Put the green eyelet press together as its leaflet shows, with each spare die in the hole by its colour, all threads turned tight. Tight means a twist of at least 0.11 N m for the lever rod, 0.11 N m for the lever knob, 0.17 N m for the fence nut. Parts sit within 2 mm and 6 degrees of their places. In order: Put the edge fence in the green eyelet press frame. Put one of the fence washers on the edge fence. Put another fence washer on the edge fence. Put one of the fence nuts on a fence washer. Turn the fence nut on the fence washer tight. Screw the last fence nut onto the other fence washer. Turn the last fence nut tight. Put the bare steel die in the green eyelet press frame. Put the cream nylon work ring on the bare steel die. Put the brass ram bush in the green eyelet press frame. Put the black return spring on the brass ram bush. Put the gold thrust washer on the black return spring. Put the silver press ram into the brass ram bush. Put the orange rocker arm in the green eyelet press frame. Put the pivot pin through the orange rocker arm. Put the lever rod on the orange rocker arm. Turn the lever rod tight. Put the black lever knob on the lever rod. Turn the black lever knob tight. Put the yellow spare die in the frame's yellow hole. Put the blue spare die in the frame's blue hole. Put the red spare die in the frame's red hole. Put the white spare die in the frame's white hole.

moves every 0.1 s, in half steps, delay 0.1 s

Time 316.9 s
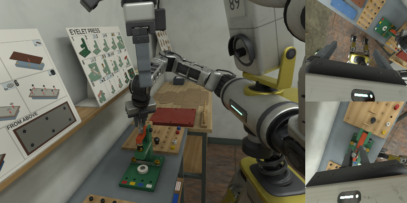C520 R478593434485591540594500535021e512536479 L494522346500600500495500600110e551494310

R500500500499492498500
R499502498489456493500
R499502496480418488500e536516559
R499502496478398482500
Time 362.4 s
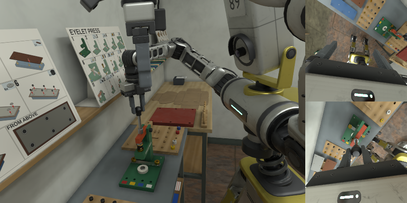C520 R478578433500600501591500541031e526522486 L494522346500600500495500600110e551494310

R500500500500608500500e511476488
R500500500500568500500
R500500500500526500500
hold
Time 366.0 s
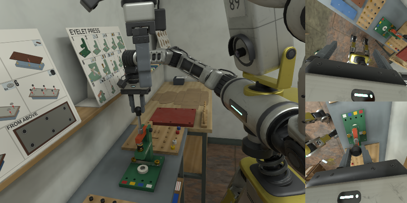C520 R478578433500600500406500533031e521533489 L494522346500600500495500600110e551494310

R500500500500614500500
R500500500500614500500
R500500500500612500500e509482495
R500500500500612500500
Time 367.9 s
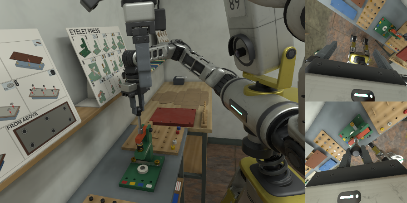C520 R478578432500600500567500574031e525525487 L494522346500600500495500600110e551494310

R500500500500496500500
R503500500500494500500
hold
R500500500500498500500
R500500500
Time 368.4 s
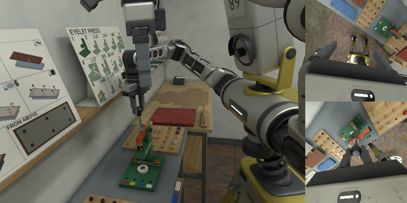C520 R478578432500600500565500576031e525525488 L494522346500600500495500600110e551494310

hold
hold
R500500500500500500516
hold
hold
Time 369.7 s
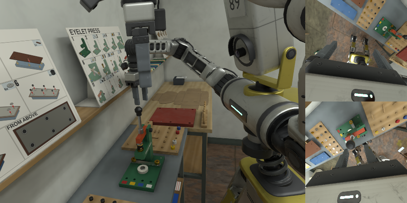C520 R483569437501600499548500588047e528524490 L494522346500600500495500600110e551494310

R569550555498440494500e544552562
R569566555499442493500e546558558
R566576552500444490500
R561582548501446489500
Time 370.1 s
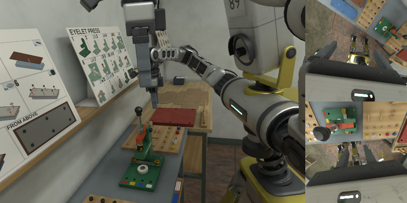C520 R498580448506600499506500600044e538534503 L494522346500600500495500600110e551494310

R557586544503448487500
R550590539506450485496
R545594535506450482500
R537600529507448481500
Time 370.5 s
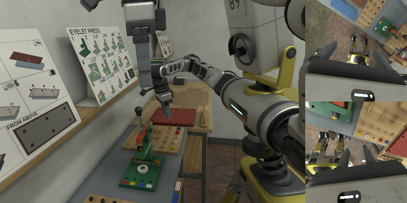C520 R509599457515599506468500595040e545546510 L494522346500600500495500600110e551494310

R531604521511448478500e474510490
R517602512516446476500
R503598503521444478500e408506452
R489588493522442479497e395522439
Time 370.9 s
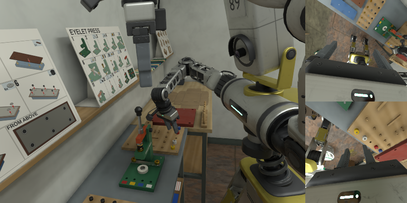C520 R515621461526594523433500575040e540550508 L494522346500600500495500600110e551495310

R480572485524442482500
R481554487518454488500
R492538499511472494500
R501522507
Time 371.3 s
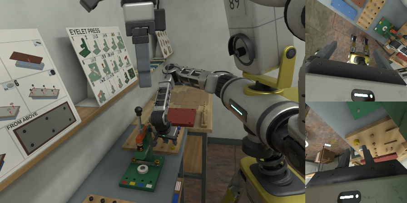C520 R511636459524585547411501545037e519554494 L494522346500600500495500600110e551494310

R502510506
hold
R499500498500500500500
hold
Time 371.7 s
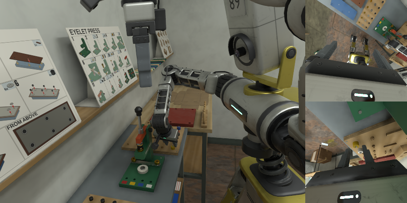C520 R512638460523585548410500543037e518556494 L494522346500600500495500600110e551494310

hold
hold
R505514509e508516509
R510528515e514530517
R510532518
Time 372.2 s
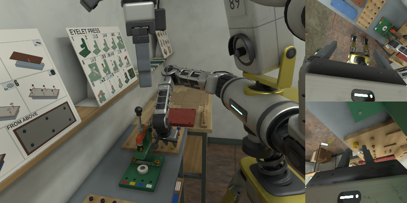C520 R512639460523585548410500543037e518557494 L494522346500600500495500600110e551494310

R506526513
R504516507
hold
hold
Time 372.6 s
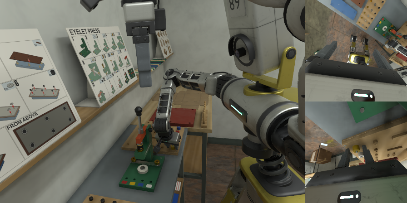C520 R513644463523585548410500543037e520561496 L494522346500600500495500600110e551494310

R500498500500500500463
hold
R500500500
hold
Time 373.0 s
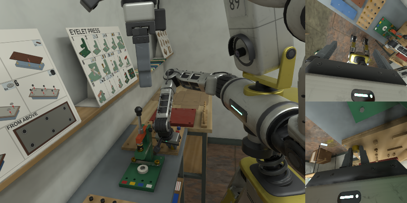C520 R513644463523585548410500543021e520561496 L494522346500600500495500600110e551494310

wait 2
Re502506506
Re512526508
Re517534514
Re519538513
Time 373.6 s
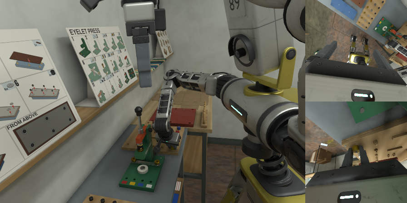C520 R513644463523585548410500543021e521563497 L494522346500600500495500600110e551494310

Re520536515
Re519536510
Re515532506
hold
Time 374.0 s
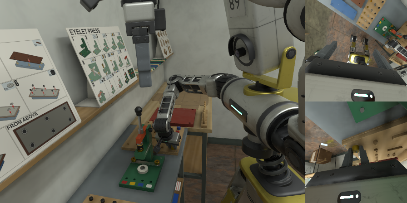C520 R513644463523585548410500543021e525571499 L494522346500600500495500600110e551494310

hold
hold
R498478501498506501500
R499456506495516504500
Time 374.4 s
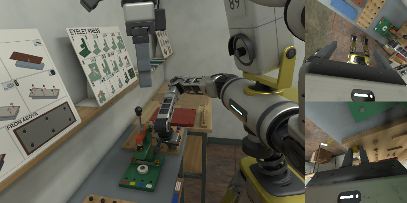C520 R513644463523585548410500543021e526573500 L494522346500600500495500600110e551494310

R494454515489536506500
R491466523485554510500
R483478527485562513500
R478484526487564516500
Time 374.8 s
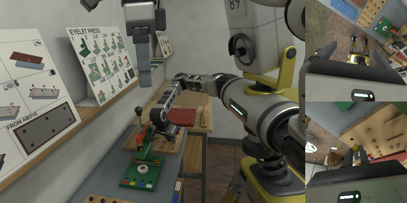C520 R512636466529589535423500564021e533568506 L494522346500600500495500600110e551494310

R470490527488564517500
R465494527491564518500
R457498523493562516500
R448500519494562518500
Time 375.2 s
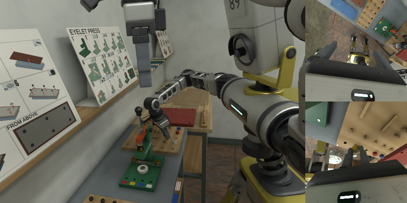C520 R506634472529595513461500592021e544566511 L494522346500600500495500600110e551494310

R439502517498564517500
R429506512500566516500
R413512502502564512500e460502483
R401516494501560507500e441502473
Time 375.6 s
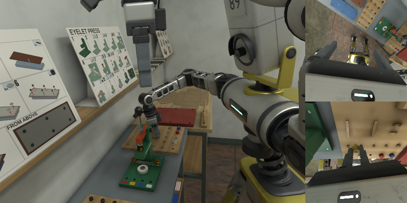C520 R493634476520598498508500600021e544566511 L494522346500600500495500600110e551494310

R397516479500552503500
R399518466499542498500
R405518451496532493500
R412516438494522489500
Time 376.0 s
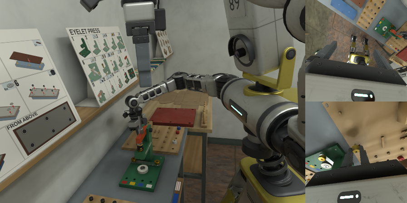C520 R472638472517598491546500589021e529568503 L494522346500600500495500600110e551495310

R425514422491512486500
R440512409492504484500
R460508398490498482500
R478500391488494482500
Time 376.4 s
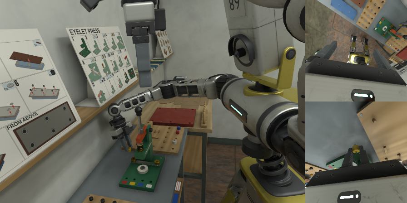C520 R456641456526595483556500583021e510573483 L494522346500600500495500600110e551495310

R500496391488490482500
R519494391489488483500e478502433
R535490395491490486500e488498463
R546486402493492488500
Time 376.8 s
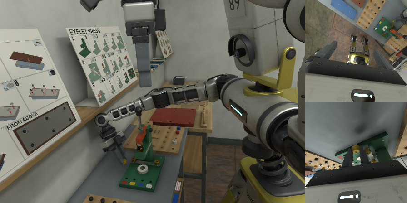C520 R455640433539589477551500586021e502576464 L494522346500600500495500600110e551494310

R555488416494496489500
R555494431495502494500
R537506457497504497500
R519514479499506498500
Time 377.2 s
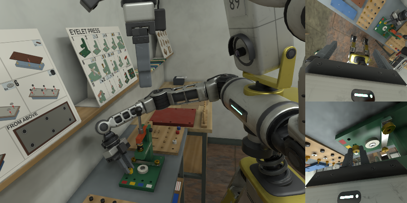C520 R466638415546585475548500588021e502577464 L494522346500600500495500600110e551494310

R508512494
hold
R498500501
hold
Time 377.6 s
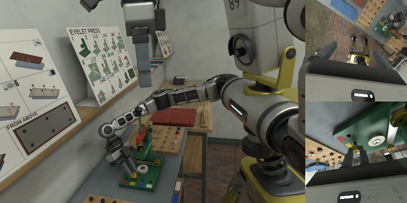C520 R468640412546585473551500586021e503579465 L494522346500600500495500600110e551494310

hold
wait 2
R500504500
R500508500499500498500
R500510500
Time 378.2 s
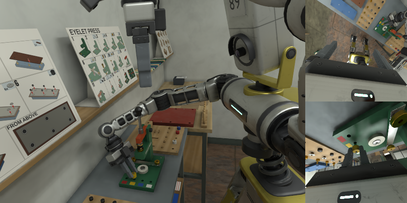C520 R468641412545585473551500586021e503579465 L494522346500600500495500600110e551494310

R500512500
R500514500
R500516500
R500510500
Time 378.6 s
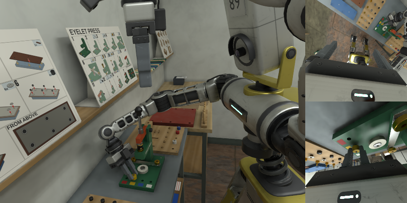C520 R468643412546585473551500586021e503581464 L494522346500600500495500600110e551494310

hold
R500502500
hold
R500502500500500500510
R500502500500500500509
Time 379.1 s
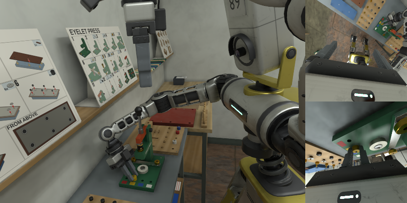C520 R468644412546584473550500586021e503581463 L494522346500600500495500600110e551494310

hold
hold
R498496501
R491482508500498500500
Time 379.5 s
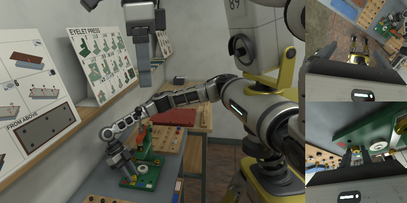C520 R468645412546584473550500586030e503581463 L494522346500600500495500600110e551494310

R483466517499496498500
R488462541496496493500
R496466571494498487503
R504470596491498486500
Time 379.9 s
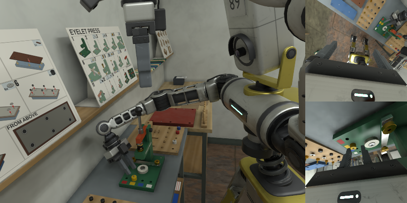C520 R466638418550582473549500587030e502579463 L494522346500600500495500600110e551494310

R510474603493498488500e515486547
R518480607495496491500e521488553
R524488607498494494500e526486556
R534496607502488499500
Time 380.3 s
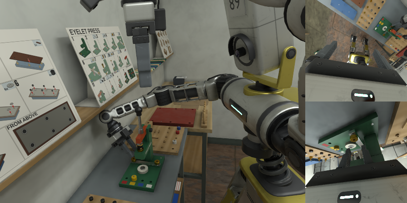C520 R468633440556577470547501588033e505577473 L494522346500600500495500600110e551494310

R541500606503482503503
R551504603502476506500
R559508599504472507504
R563510595504466507500
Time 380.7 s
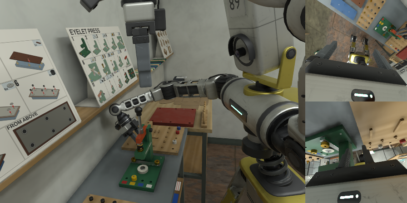C520 R478633463558579479534500594037e514574487 L494522346500600500495500600110e551494310

R568510592502460509500
R573510588502456509500
R576508585502454509500
R579506583501450507500
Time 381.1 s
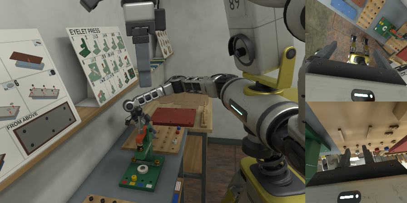C520 R493636482556583498504500600037e527572501 L494522346500600500495500600110e551494310

R582504580499446506500
R582500577498442504500
R582496574498442501500
R579494567502442499500
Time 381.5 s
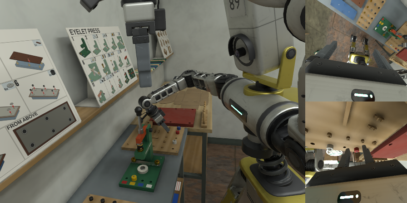C520 R510636499548586519464500593037e546568512 L494522346500600500495500600110e551494310

R570496559502446499500
R547506541500464497500
R528516524500482497500
R510514510
